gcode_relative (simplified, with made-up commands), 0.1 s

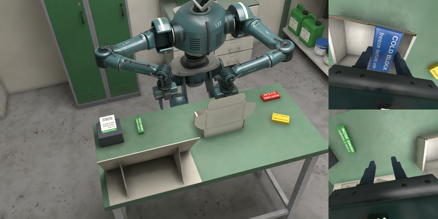R 333 -279 983, 0 0 -100, -1 100 0, 40. L 380 10 923, -1 -1 -100, 2 100 -1, 55. Base. Camera 1485 -531 2122, -70 14 -70, 26 96 -6

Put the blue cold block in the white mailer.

T2 G91 G1 X7.6 Y3.0 Z-3.4 A0.1 B0.0 C0.6 S51.9
